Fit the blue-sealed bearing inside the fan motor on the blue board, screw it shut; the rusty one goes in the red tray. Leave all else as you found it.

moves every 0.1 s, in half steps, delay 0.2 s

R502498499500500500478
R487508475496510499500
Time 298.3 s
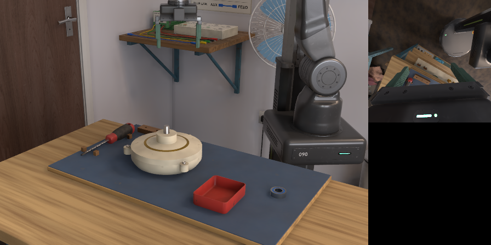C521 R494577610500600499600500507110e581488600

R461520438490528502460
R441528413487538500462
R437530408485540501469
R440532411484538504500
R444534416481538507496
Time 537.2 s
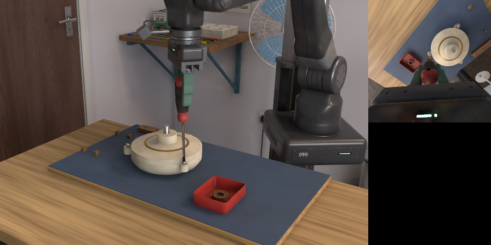C521 R500583492500600500471500596031e568505552

hold
R501504502500508500500
R501504502500548500500
R501504504500590500500
R503504503500610500500
R503504503500614500500
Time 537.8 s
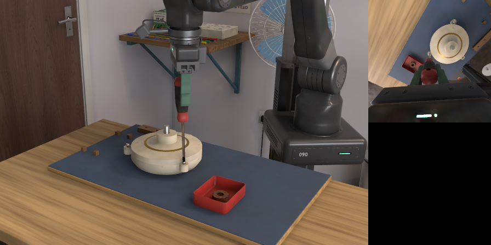C521 R500583492500600500485500599031e568505552

R503504503500616500500
R503504503498616501500
R505504502498614501500
R504504501500614500500
R504504501500616500500
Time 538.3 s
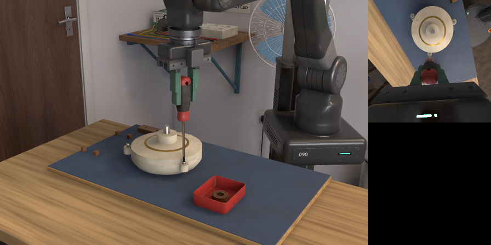C521 R500583493500600500585500553031e568505553

R504504501498616501500
R504504501498614501500
R503504501498614501500
R503504501498616501500
R504504501498616501500
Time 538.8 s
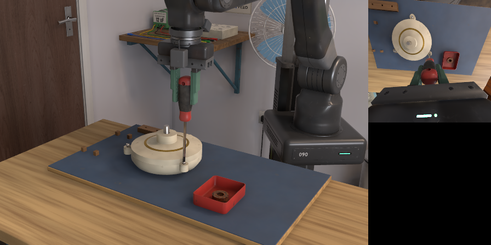C521 R500583493500600501587500451031e568505553

R504504499499614503500
R502504499501614502500
R502504499498616501500
R500504500498616501500
R502504499499614503500
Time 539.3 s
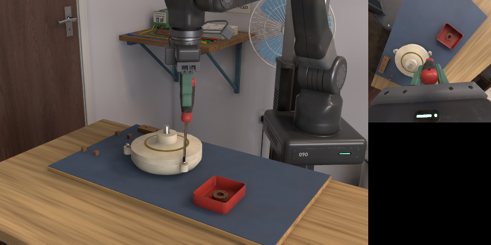C521 R501583492500600500499501400031e568505552

R502504499501614502500
R500504500499616503500
R501502502498608501500
R501494502498568501500
R503486501501516502500
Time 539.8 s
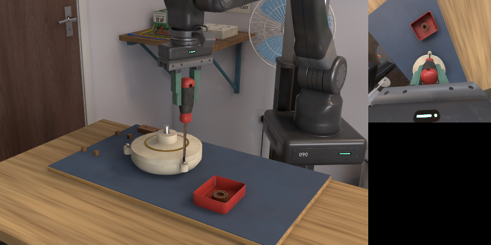C521 R501583492500600500417500444031e568505552

R503486501501458502500
R503492503500412500500
R503496503499392498500
R503496503499388498500
R501498504500386500500
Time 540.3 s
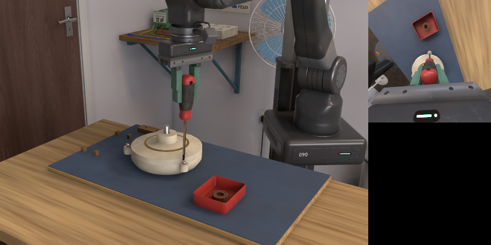C521 R500581492500600500427500432031e568505553

R501498504500386500500
R501498504500388500500
R501498504500388500500
R502498506502388499500
R501498504502388499500
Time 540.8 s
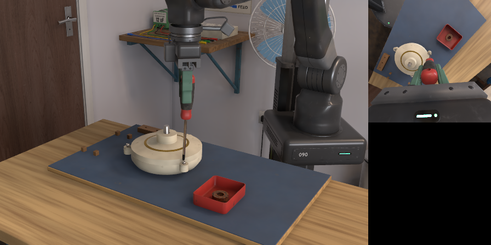C521 R500581492500600500525500403031e569505553

R501498502500388500500
R501496504500388500500
R501496504500386500500
R501498502500386500500
R499498503500388500500
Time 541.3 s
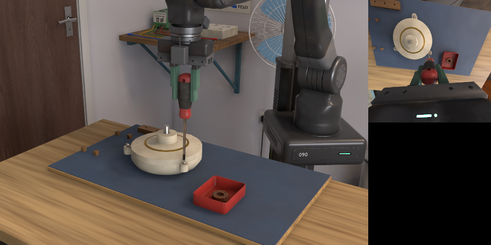C521 R500581493500600500597500475031e569505553

R499498503500388500500
R501498502500388500500
R502498499500388500500
R502498499502386499500
R503498501502386499500
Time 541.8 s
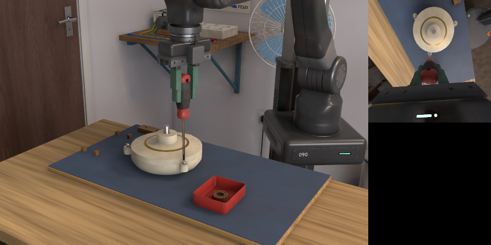C521 R500581492500600500568500573031e568505553

R503500501500388500500
R503502501498396501500
R501508502500434500500
R501510502
R503506501
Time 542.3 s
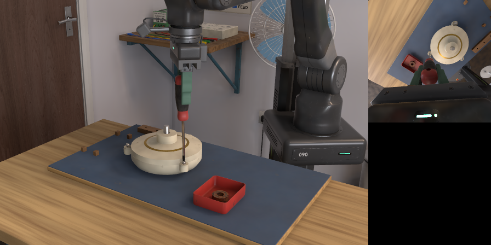C521 R500582492499600500481500598031e568505553

R503504503500500500500
hold
hold
R501504502500548500500
R501504504500596500500
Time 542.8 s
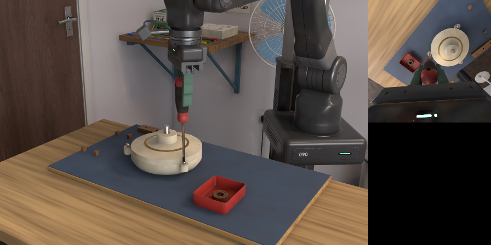C521 R500583492499600500471500596031e568505552

R501504504500614500500
R503504503498614501500
R503504503498614501500
R503504501498616501500
R503504501500616500500
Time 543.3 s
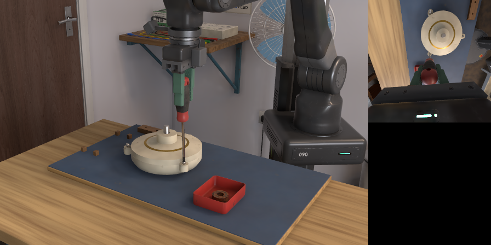C521 R500583493500600500555500584031e568505552

R503504501498614501500
R504504501499614503500
R504504501499616503500
R503504501498616501500
R503504501498614501500
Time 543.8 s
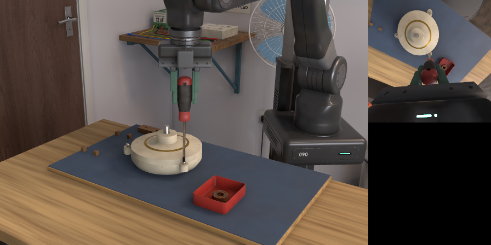C521 R500583493500600501600500492031e568505552

R502504499499614503500
R504504499499616503500
R502504499499616503500
R502504499499614503500
R502504499499614503500
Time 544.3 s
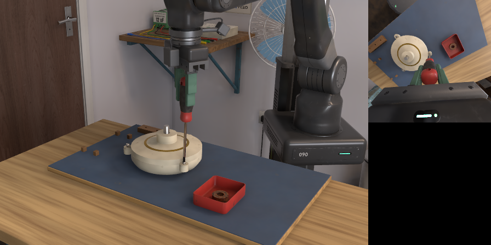C521 R501583492501600500540500409031e568505552

R500504500499616503500
R500504500499616503500
R500504500501616502500
R500504500501614502500
R501502502501606502500
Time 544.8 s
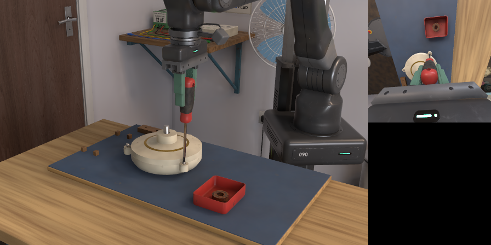C521 R501583492501600500439500421031e568505552

R501494502501568502500
R501486502501518502500
R503486503501458502500
R505492502500412500500
R503496503499392498500
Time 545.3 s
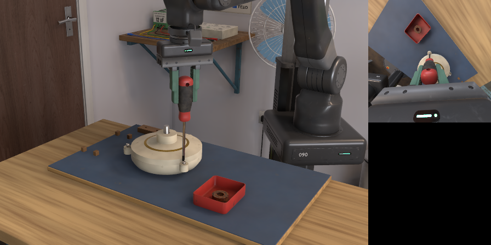C521 R500581492500600500407500464031e568505552

R501498504499388498500
R501498504500388500500
R503498503500388500500
R503496503500386500500
R502498506500386500500
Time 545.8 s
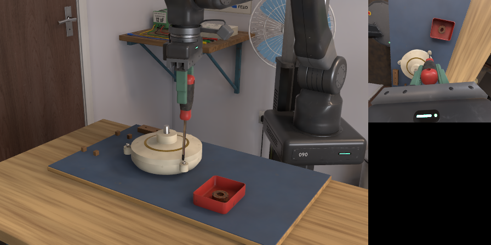C521 R500581492500600500482500402031e568505553

R502498506500388500500
R501498504502388499500
R501498502502388499500
R501498502500388500500
R499496504500386500500
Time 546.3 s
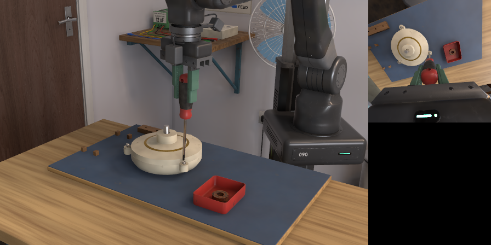C521 R500581493500600501578500437031e569505553

R499496504500386500500
R501498502500388500500
R500498500500388500500
R500498500502388499500
R501498502502388499500
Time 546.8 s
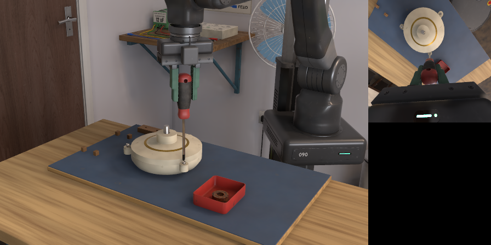C521 R500581493500600500592500538031e568505553

R503498501500386500500
R503498501499386498500
R502500499499388498500
R500504500500396500500
R501508502498434501500
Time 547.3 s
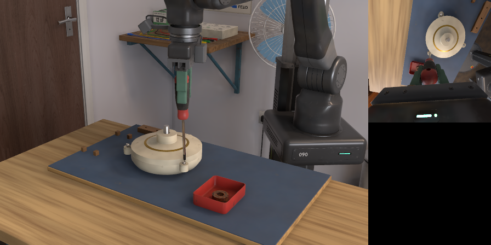C521 R500581492500600500521500598031e568505553

R503510503
hold
R503504501500500500500
hold
hold
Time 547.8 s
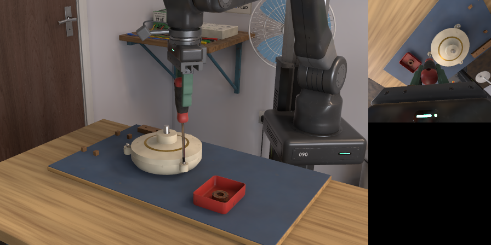C521 R500583492500600499471500596031e568505552

R503504501500550500500
R501504504500598500500
R501504504498616501500
R503504503498618501500
R503504503500618500500
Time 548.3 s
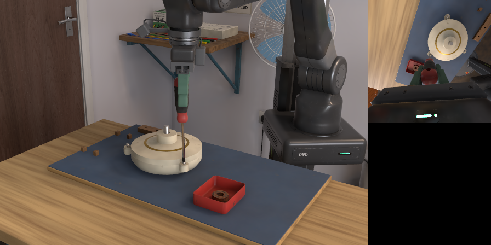C521 R500583492500600500506500600031e568505552

R503504501500618500500
R503504501498618501500
R504504501499618503500
R504504501499618503500
R503504501498618501500
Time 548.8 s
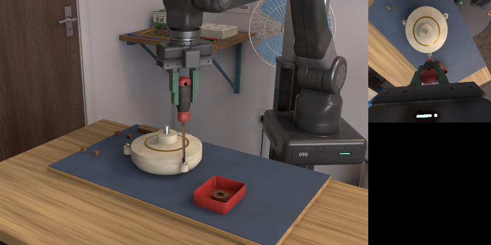C521 R500583493500600501591500540031e568505552

R503504501498618501500
R504504501499618503500
R504504499499618503500
R502504499499618503500
R502504499499618503500
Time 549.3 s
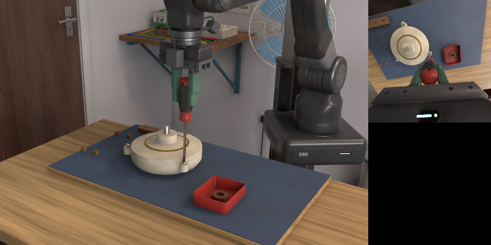C521 R501583493500600501570500429031e568505552

R502504499499618503500
R500504500499618503500
R500504500499618503500
R500504500499620503500
R500504500499612503500
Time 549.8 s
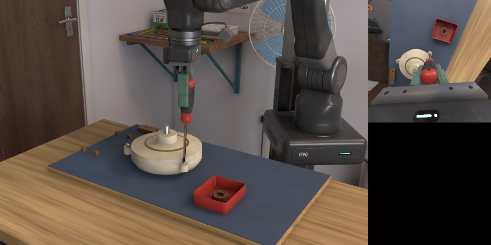C521 R501583492501600500469500405031e568505552

R500504500501572502500
R501504502501528502500
hold
hold
R501502502501498502500
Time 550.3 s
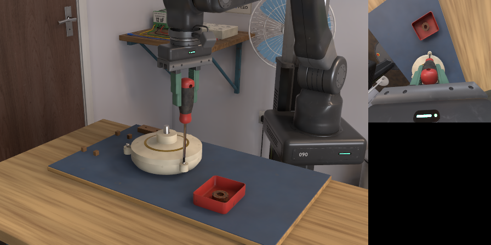C521 R500583492501600500419501441031e568505552

R501498502501490502500
R501486502
R501472504499490503500
R500454506498454501500
R495444508500414500500
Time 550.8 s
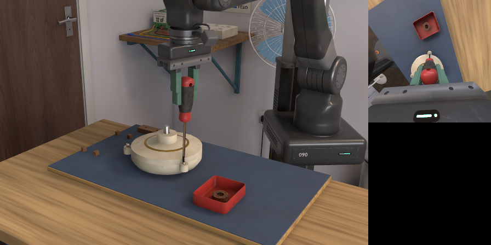C521 R500581492500600500422500437031e568505552

R486456514502398499500
R477474519502394499500
R470488523500394500500
R468492524500394500500
R467494527502394499500
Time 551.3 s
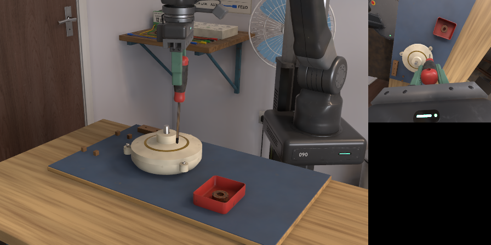C521 R496571495500600500495500400031e567505554

R466494525502394499500
R466494525500392500500
R466496525500392500500
R466494523500394500500
R466494523500394500500
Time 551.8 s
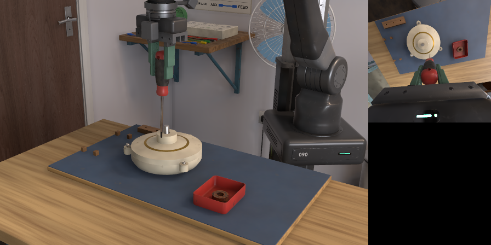C521 R486570501500600500582500443031e562506555

R466494523500392500500
R466496525500392500500
R468494522500394500500
R468494522500394500500
R467496520500392500500
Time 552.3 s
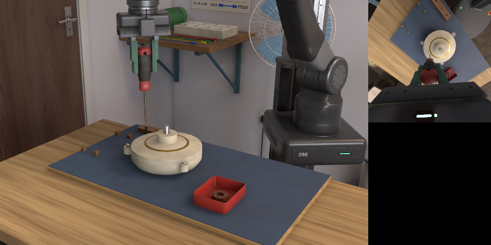C521 R476569507500600500592500540031e556509556

R465496521500392500500
R468494522500394500500
R470498522500396500500
R479510518500408500500
R490524512500428500500
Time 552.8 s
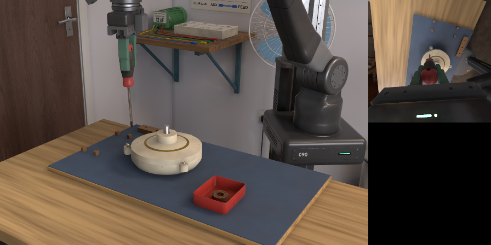C521 R467569513500600500515500599031e549514556

R501524508500458500500
R504516505
R506510504
R505508502
hold
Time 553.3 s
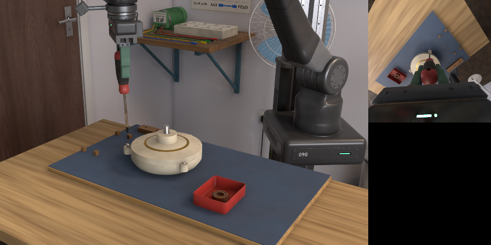C521 R465574515500600500471500596031e547515557

hold
hold
R499514503
R497530503
R499530503
R503518501
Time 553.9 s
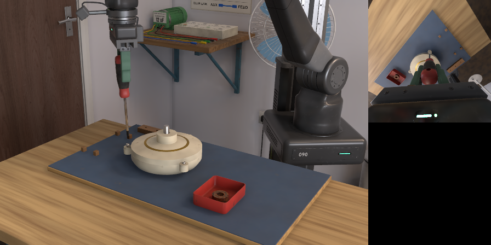C521 R464577515500600500471500596031e547515557

R503512501
R503510501
R503506503
hold
R501504502500498500500
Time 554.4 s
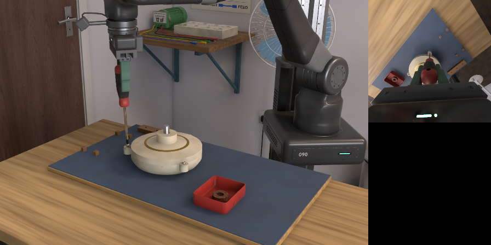C521 R464582515500600500471500596031e547515556

hold
R503504501500500500500
R503504501
R503504501500508500500
R501504502500548500500
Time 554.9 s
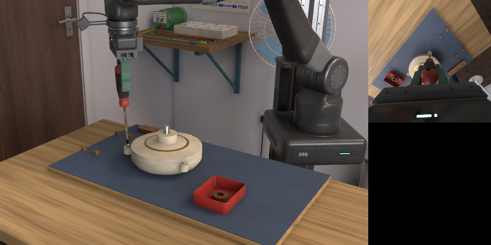C521 R464582515500600500471500596031e547515557

R501504504500590500500
R501504504500610500500
R501504504501614502500
R503504503501614502500
R504504505501614502500
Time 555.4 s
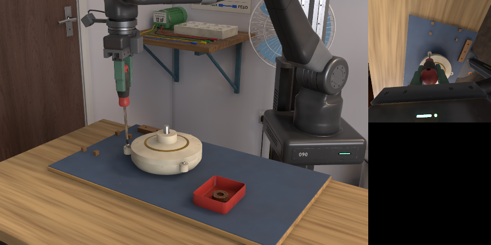C521 R464582516500600500536500593031e547515557

R504504505500614500500
R503504503500614500500
R505504502500614500500
R505504502501614502500
R505504502501614502500
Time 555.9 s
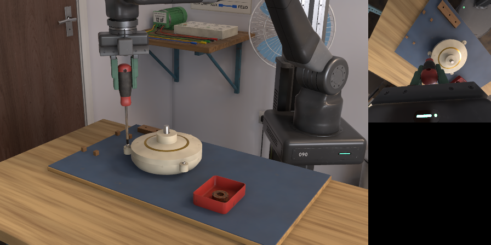C521 R465582516500600500599500513031e547514557

R504504501500614500500
R504504501500614500500
R504504499502614499500
R504504499502614499500
R504504499500614500500
